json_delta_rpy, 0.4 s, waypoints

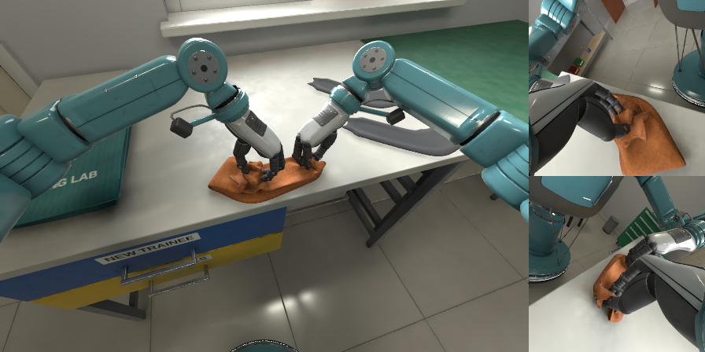R 547 -97 817, -4 8 -100, -46 88 9, 3, tips 15 30 125, 21 48 125, 6 48 125. L 507 19 836, 3 13 -99, 22 97 13, 27, tips 15 -26 124, 21 -68 125, 4 -67 125. Base. Head 0 52. Camera 217 0 1193, 62 0 -79, 0 -100 0

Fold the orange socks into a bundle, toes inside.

{"right": {"position": {"x": -5.4, "y": 10.3, "z": 19.3}, "rotation": {"roll": -0.1, "pitch": 0.5, "yaw": -2.0}, "grip": 0.00, "thumb": {"thumb_x": 3.2, "thumb_y": 28.5, "thumb_z": -10.7}, "index": {"index_x": -1.4, "index_y": -15.3, "index_z": -7.6}, "middle": {"middle_x": -1.3, "middle_y": -9.0, "middle_z": -4.9}}, "left": {"position": {"x": 14.5, "y": 39.2, "z": 49.2}, "rotation": {"roll": -2.0, "pitch": 0.1, "yaw": 8.8}, "grip": 0.27, "thumb": {"thumb_x": -0.1, "thumb_y": -0.9, "thumb_z": 0.3}, "index": {"index_x": 0.2, "index_y": 0.3, "index_z": 0.0}, "middle": {"middle_x": 0.0, "middle_y": -0.1, "middle_z": -0.1}}, "base": {"forward": 0.1, "left": -0.1, "turn_left": 0.0}}
